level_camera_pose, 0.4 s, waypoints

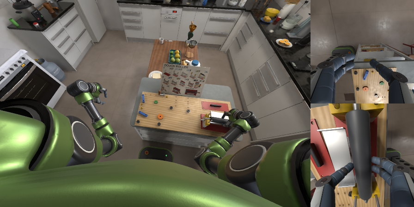R 548 796 267, -3 100 0, -18 -1 -98, 40, tips 0 -28 145, 12 29 146, -12 29 146. L -382 664 390, 0 100 0, 27 0 96, 35, tips 0 26 145, 12 -26 146, -12 -26 146. Base. Head 8 62. Camera 1825, 0 88 47, 100 0 0
R637699317497600500482499402040t500500500i500500500m500500500 L404666348500600500527500596035t500500500i500500500m500500500 B500500500 E500500

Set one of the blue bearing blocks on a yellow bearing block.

R626688319498600499494499400084t500474500i500525500m500525500 L405666348500600500527500596035
